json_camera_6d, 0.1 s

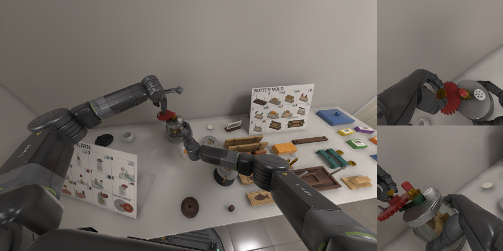R -74 25 768, -78 -10 62, 55 -61 58, 96, tips 15 -11 122, 21 113 119, 4 112 123, -13 110 120, -28 106 101. L -134 -82 691, 0 70 71, 12 71 -69, 19, tips 16 -30 124, 23 -65 125, 5 -64 125, -10 -41 63, -21 -39 56. Base. Head 7 46. Camera 652, 0 -70 -72
{"right": {"position": [-0.074, 0.025, 0.768], "rotation": [-0.316, -0.789, -0.527, 0.546, -0.606, 0.579], "gripper": 0.096, "thumb": [0.015, -0.011, 0.122], "index": [0.021, 0.113, 0.119], "middle": [0.004, 0.112, 0.123], "ring": [-0.013, 0.110, 0.120], "little": [-0.028, 0.106, 0.101]}, "left": {"position": [-0.134, -0.082, 0.691], "rotation": [0.993, -0.084, 0.088, 0.121, 0.710, -0.694], "gripper": 0.019, "thumb": [0.016, -0.030, 0.124], "index": [0.023, -0.065, 0.125], "middle": [0.005, -0.064, 0.125], "ring": [-0.010, -0.041, 0.063], "little": [-0.021, -0.039, 0.056]}, "base": [0.000, 0.000, 0.000], "head": [0.124, 0.799]}

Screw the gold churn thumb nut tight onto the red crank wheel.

{"right": {"position": [-0.074, 0.025, 0.768], "rotation": [-0.313, -0.791, -0.526, 0.545, -0.603, 0.582], "gripper": 0.094, "thumb": [0.015, 0.017, 0.125], "index": [0.020, 0.102, 0.123], "middle": [0.004, 0.100, 0.124], "ring": [-0.012, 0.105, 0.121], "little": [-0.028, 0.106, 0.101]}, "left": {"position": [-0.134, -0.083, 0.691], "rotation": [0.945, 0.235, -0.227, -0.327, 0.675, -0.661], "gripper": 0.005, "thumb": [0.018, -0.059, 0.112], "index": [0.021, -0.052, 0.121], "middle": [0.006, -0.049, 0.119], "ring": [-0.010, -0.041, 0.061], "little": [-0.021, -0.039, 0.054]}, "base": [0.000, 0.000, 0.000], "head": [0.124, 0.796]}
